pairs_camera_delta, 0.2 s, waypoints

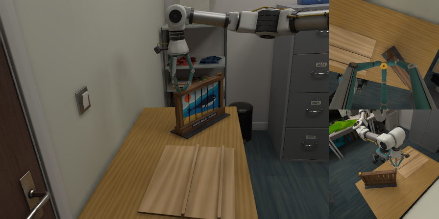R 64 -86 1132, 8 92 38, 40 -38 84, 16, tips 0 -15 199, 12 7 199, -12 7 199. Base. Camera 595, -8 -92 -38

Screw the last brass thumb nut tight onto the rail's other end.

position x=+4 y=-22 z=+25 rotation rx=+0.1 ry=+0.7 rz=+0.1 grip=-15 thumb thumb_x=+0 thumb_y=+13 thumb_z=-4 index index_x=-16 index_y=-11 index_z=-7 middle middle_x=+16 middle_y=-11 middle_z=-7
